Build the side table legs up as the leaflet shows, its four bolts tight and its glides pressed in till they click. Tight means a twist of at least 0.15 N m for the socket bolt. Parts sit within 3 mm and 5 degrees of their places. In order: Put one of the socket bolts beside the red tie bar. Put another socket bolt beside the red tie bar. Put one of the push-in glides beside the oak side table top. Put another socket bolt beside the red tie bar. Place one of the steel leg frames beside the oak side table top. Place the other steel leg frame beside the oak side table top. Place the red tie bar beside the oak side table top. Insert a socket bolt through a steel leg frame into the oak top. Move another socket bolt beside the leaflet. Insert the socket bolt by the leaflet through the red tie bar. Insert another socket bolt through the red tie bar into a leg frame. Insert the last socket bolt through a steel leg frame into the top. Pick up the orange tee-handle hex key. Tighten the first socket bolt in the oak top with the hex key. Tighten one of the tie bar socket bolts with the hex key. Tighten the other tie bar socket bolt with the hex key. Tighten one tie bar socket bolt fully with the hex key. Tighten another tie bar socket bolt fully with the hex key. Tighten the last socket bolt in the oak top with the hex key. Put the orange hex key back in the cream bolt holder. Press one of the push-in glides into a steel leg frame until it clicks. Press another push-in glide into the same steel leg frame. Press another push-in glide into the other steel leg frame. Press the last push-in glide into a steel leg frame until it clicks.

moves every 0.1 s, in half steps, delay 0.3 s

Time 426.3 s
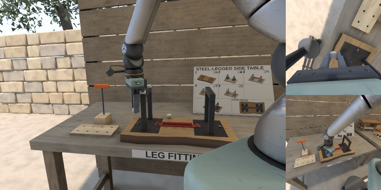C513 R496551413499600500491499600023e531428360

R614466504498592499500
R614468507499590497500e536480471
R614468507499590497500e535482473
R613468506500588500500e537484477
R614470507500588500500
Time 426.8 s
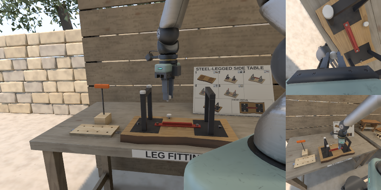C513 R528541413499600500572500569023e545419350

R604474505498582499500
R588480504500570500500
R566490504500552500500
R546498502500536500500
R523504503500520500500
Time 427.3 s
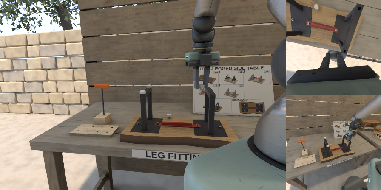C513 R558533415499600501600501496023e554415346

R509506500
R502504501
hold
hold
hold
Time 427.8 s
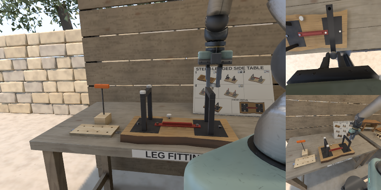C513 R564534415499600501598501479023e555416347

R499508497498500499500
R498514495
R499514497499502497500
R501512498
R500510500500500500500
R500510500
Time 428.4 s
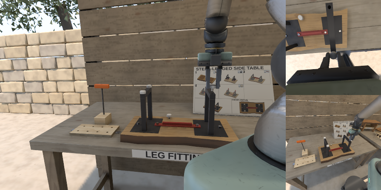C513 R564536415499600500598501479023e553416349

R500510500
R500510500
hold
hold
hold
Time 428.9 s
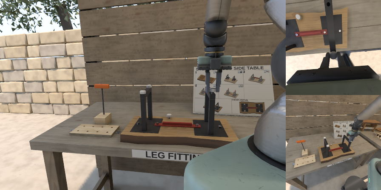C513 R564539414500600500598500478023e552417351

R500506500
R500512500
R500518500
R500520500
R500526500
hold
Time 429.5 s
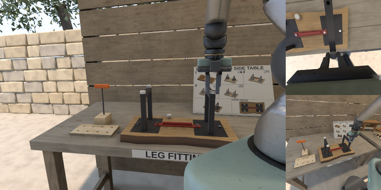C513 R564540415500600500598500478023e551418352

R501514498
R501500498
R501494498
R501490498
hold
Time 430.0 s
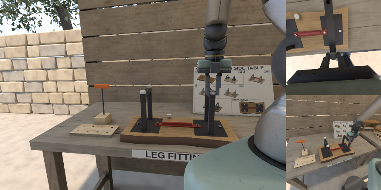C513 R564541415500600500598500478023e551418352

hold
R499492497500500500515
R499494497
hold
hold
hold
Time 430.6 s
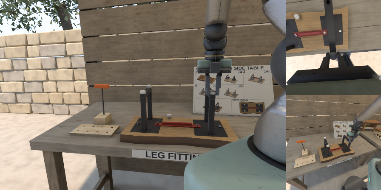C513 R564541414500600500598500478038e552418352

hold
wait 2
R499492502
R498480504500496500507
R492464514500488500500
R485456528500478500500
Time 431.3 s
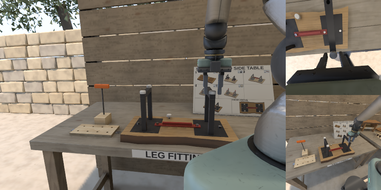C513 R564540414500600500598500478038e552417351

R474464545500462500500
R462480559500448500500
R453514568498440499500
R447548574500438500500
R445570577500438500500
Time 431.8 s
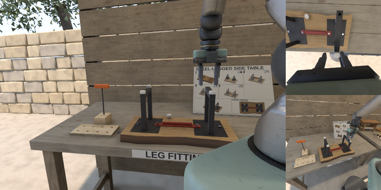C513 R559531422500600500600500502045e551418352

R444580579502438501500e458562591
R443584581502440501500e465568588
R443582581502444501500
R447580578502450501500
R451578574502454501500
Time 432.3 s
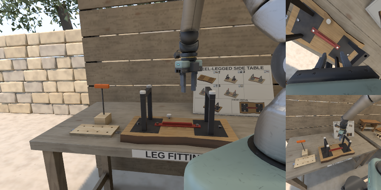C513 R544547443500600499581500558045e541433376

R462566559502464501500
R474552540502474501500
R484536521502486501500
R494522511503494499500
hold
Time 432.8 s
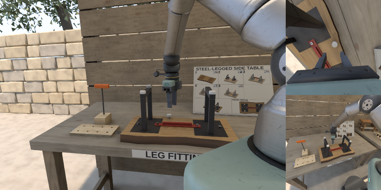C513 R531567462500600499550501587045e537452394

hold
hold
R499508497
R499518497499502502500
R499528497
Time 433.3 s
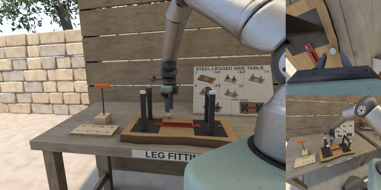C513 R530571464500600500546500589045e537454395

R501532498
R499528497
R500520500
hold
hold
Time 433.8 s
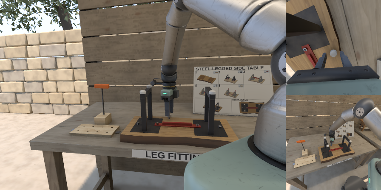C513 R530577463500600500546501589045e536458397

R498500499502500501460
R498500499500500500460
R500500500500500500470
hold
hold
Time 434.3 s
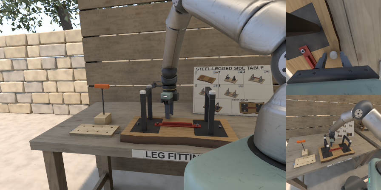C513 R530579463499600500546500589024e536459398

hold
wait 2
R501492498500502500500
R506480497500506500500
R517460493500516500500
R529442488500528500500
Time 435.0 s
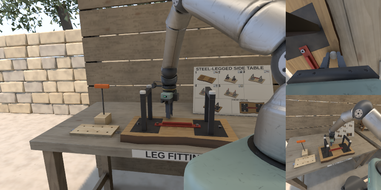C513 R530579463499600500547500589023e536458397

R544422481500544500500e506446460
R556408476498556499500
R562402474498562499500
R569402473500566500500
R573408473500570500500
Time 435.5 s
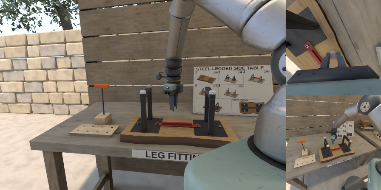C513 R538563460499600501569500572023e539445388

R577420475497572501500
R582436478497570501500
R582452478500564500500
R565472480500550500500
R547490484498534499500
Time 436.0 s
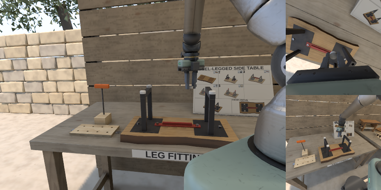C513 R558538453499600501599501514023e545432376

R527500492498518499500
R510504498500506500500
R503504499
R500504500
R500500500500500500500
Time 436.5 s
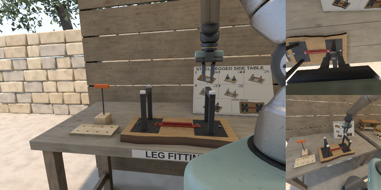C513 R572533449499600500598501478023e548430374

hold
R499502502
R499508502501500498500
R499514502e488506505
R498514499
R498512499
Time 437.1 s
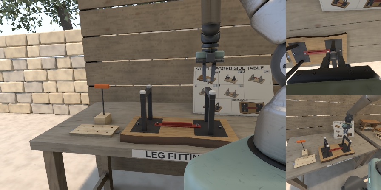C513 R572534449499600500598501478023e547430374

R500510500
R502510501
R500510500
R500508500
R500506500
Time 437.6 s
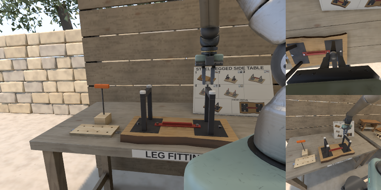C513 R571537449500600501598500478023e546431376

hold
hold
hold
R500506500
R500512500
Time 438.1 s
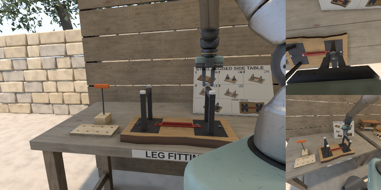C513 R572539449500600501598500478023e546432376

R499518502
R499520502
R499526502
R499526502
R499516502
R499504502
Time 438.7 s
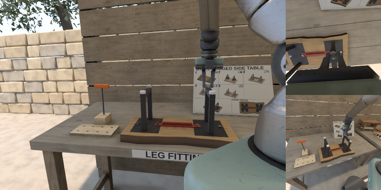C513 R572541449500600501598500478023e546432378

R499498502
R499494502
R499492502
hold
hold
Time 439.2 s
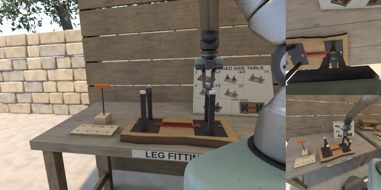C513 R572541449500600501598500478023e546432377

R499494502500500500515
R499496502
R501500498
hold
hold
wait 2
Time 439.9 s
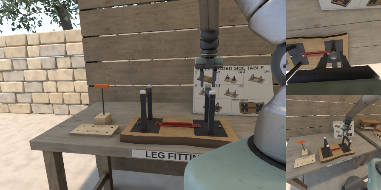C513 R572540449500600501598500478038e546432377

hold
R500492500
R499480497500500500528
R498460490
R500442482
R501430473
R499428468
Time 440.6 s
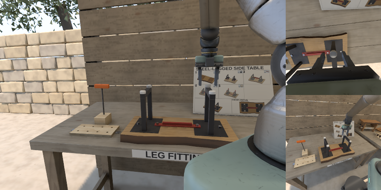C513 R571536448500600501598500478066e546430374

R500444475
R500468484
R499486493498500499500
hold
hold
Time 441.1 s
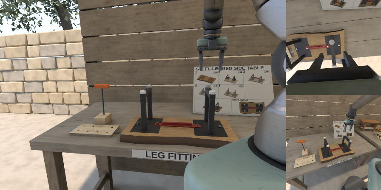C513 R571520441500600501597500478066e550422362

hold
hold
hold
hold
hold
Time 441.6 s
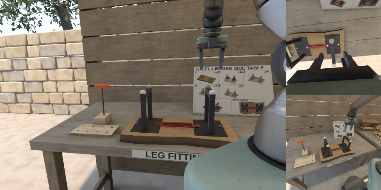C513 R571519441500600500598500478066e550422362

hold
hold
hold
hold
hold
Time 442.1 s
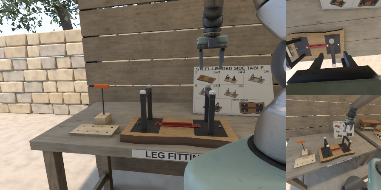C513 R571519441500600500598500478066e550422362

done
